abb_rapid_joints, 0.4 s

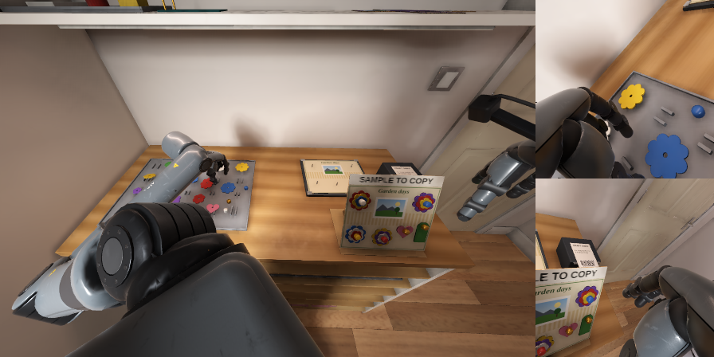R joints 95 50 -57 102 -108 96 -111, 505 13 300, 0 0 -100, 100 0 0, 96, tips 17 -13 122, 29 106 123, 6 107 125, -18 107 121. L joints -50 29 48 137 48 -71 17, 241 577 61, 0 0 -100, -83 -55 0, 27, tips 17 -17 123, 26 -76 125, 6 -44 75, -13 -40 67. Torso joints 597. Base. Head 54 44. Camera 98 66 535, 42 58 -70, 81 -59 0
T_ROB_R: MoveAbsJ [95.2,49.8,-56.8,101.8,-107.8,96.0,-110.9], vmax, fine, tool0;
T_ROB_R: g_MoveTo 96.0;
T_ROB_R: Set_thumb [16.8,-12.7,121.9];
T_ROB_R: Set_index [29.1,106.0,123.5];
T_ROB_R: Set_middle [5.6,107.0,124.6];
T_ROB_R: Set_ring [-18.0,106.8,121.1];
T_ROB_L: MoveAbsJ [-49.6,29.2,48.2,137.0,48.0,-71.0,17.1], vmax, fine, tool0;
T_ROB_L: g_MoveTo 26.7;
T_ROB_L: Set_thumb [17.0,-16.6,123.4];
T_ROB_L: Set_index [26.2,-76.0,124.7];
T_ROB_L: Set_middle [5.6,-43.8,74.6];
T_ROB_L: Set_ring [-13.1,-40.2,67.1];
Set_torso [596.6];
Set_base [0.0,0.0,0.0];
Set_head [53.9,44.4];

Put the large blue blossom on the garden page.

T_ROB_L: MoveAbsJ [-49.9,26.7,45.5,135.6,44.4,-68.4,17.1], vmax, fine, tool0;
T_ROB_L: g_MoveTo 27.4;
T_ROB_L: Set_thumb [17.0,-17.0,123.7];
T_ROB_L: Set_index [26.0,-76.0,124.7];
T_ROB_L: Set_middle [5.6,-43.8,74.5];
T_ROB_L: Set_ring [-13.1,-40.2,67.4];
